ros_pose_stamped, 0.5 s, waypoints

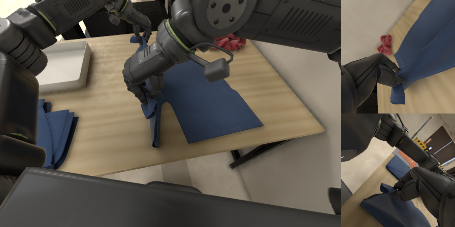R 296 90 224, -2 10 -100, -26 96 10, 0, tips 10 29 105, 18 39 104, 2 40 106, -11 38 102, -23 40 92. L 652 195 127, 8 10 -99, -43 90 5, 0, tips 13 -32 105, 18 -44 106, 1 -43 105, -11 -38 102, -24 -73 92. Base. Head 8 58. Camera 123 11 461, 52 7 -85, 14 -99 0
right_pose: {position: {x: 0.2965, y: 0.0896, z: 0.2239}, orientation: {x: 0.133, y: -0.990, z: -0.049, w: 0.004}}
right_gripper: {position: 0.0000}
right_thumb: {thumb_x: 0.0104, thumb_y: 0.0287, thumb_z: 0.1048}
right_index: {index_x: 0.0180, index_y: 0.0390, index_z: 0.1045}
right_middle: {middle_x: 0.0018, middle_y: 0.0404, middle_z: 0.1063}
right_ring: {ring_x: -0.0107, ring_y: 0.0383, ring_z: 0.1021}
right_little: {little_x: -0.0228, little_y: 0.0401, little_z: 0.0921}
left_pose: {position: {x: 0.6519, y: 0.1947, z: 0.1270}, orientation: {x: -0.220, y: 0.973, z: 0.038, w: 0.052}}
left_gripper: {position: 0.0000}
left_thumb: {thumb_x: 0.0129, thumb_y: -0.0315, thumb_z: 0.1049}
left_index: {index_x: 0.0176, index_y: -0.0444, index_z: 0.1058}
left_middle: {middle_x: 0.0012, middle_y: -0.0429, middle_z: 0.1047}
left_ring: {ring_x: -0.0109, ring_y: -0.0381, ring_z: 0.1020}
left_little: {little_x: -0.0236, little_y: -0.0733, little_z: 0.0923}
base: {forward: 0.0000, left: 0.0000, turn_left: 0.000}
head: {pan: 0.141, tilt: 1.013}

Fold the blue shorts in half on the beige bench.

right_pose: {position: {x: 0.3341, y: -0.0165, z: 0.2255}, orientation: {x: 0.141, y: -0.987, z: -0.070, w: 0.012}}
right_thumb: {thumb_x: 0.0175, thumb_y: 0.0668, thumb_z: 0.0837}
right_index: {index_x: 0.0144, index_y: 0.0199, index_z: 0.0934}
right_middle: {middle_x: 0.0047, middle_y: 0.0286, middle_z: 0.0991}
right_ring: {ring_x: -0.0106, ring_y: 0.0382, ring_z: 0.1019}
right_little: {little_x: -0.0227, little_y: 0.0409, little_z: 0.0920}
left_pose: {position: {x: 0.6708, y: 0.1434, z: 0.1286}, orientation: {x: -0.231, y: 0.969, z: 0.055, w: 0.068}}
left_thumb: {thumb_x: 0.0176, thumb_y: -0.0682, thumb_z: 0.0834}
left_index: {index_x: 0.0158, index_y: -0.0230, index_z: 0.0948}
left_middle: {middle_x: 0.0039, middle_y: -0.0335, middle_z: 0.0995}
left_ring: {ring_x: -0.0108, ring_y: -0.0376, ring_z: 0.1017}
left_little: {little_x: -0.0231, little_y: -0.0737, little_z: 0.0920}
base: {forward: -0.0001, left: -0.0002, turn_left: 0.000}
head: {pan: 0.144, tilt: 1.012}
